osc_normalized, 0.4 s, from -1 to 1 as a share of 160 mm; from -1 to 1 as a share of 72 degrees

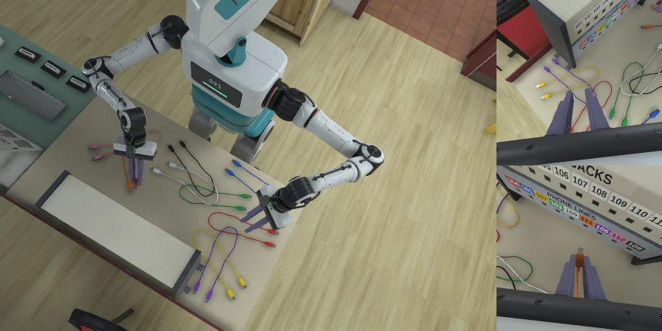R 514 -74 934, 45 22 -87, 43 -90 -1, 14. L 444 344 1031, 42 -27 -87, -55 -84 -1, 24. Base. Camera 710 347 2099, -38 -10 -92, -54 83 13

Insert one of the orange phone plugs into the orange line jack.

[0.262, 0.215, -0.185, -0.004, 0.000, -0.244, 1.00, 0.000, 0.000, 0.000, 0.000, 0.000, 0.000, 0.62, 0.000, 0.000, 0.000]
